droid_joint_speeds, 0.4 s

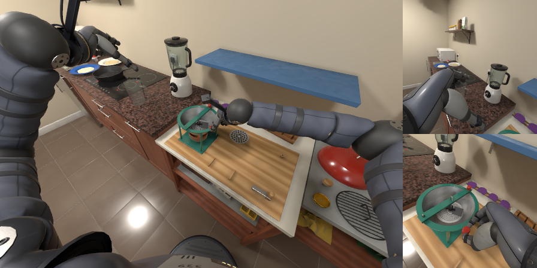R joints 88 25 -92 105 50 -68 101, 562 35 1071, 3 37 -93, 100 -9 -1, 5, tips 15 32 124, 16 60 125, 7 45 63, -10 43 56, -22 41 51. L joints 64 60 -22 129 39 -96 94, 537 318 1350, 72 -28 -63, -59 -73 -34, 96, tips 15 12 123, 21 -106 124, 4 -106 125, -13 -107 122, -28 -104 102. Torso joints 770. Base. Camera 129 13 1482, 68 11 -73, 17 -99 0

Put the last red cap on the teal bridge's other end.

[0.00, -0.61, -0.01, -0.57, 0.00, -0.02, 0.04, 1.00, 0.000, 0.000, 0.000, 0.000, 0.000, 0.000, 0.000, 0.000, 0.000, 0.000, 0.000, 0.000, 0.000, 0.000, 0.000, 0.00, 0.00, 0.00, 0.00, 0.00, 0.00, 0.00, 0.00, 0.000, 0.000, 0.000, 0.000, 0.000, 0.000, 0.000, 0.000, 0.000, 0.000, 0.000, 0.000, 0.000, 0.000, 0.000, 0.001, 0.000, 0.000, 0.000]
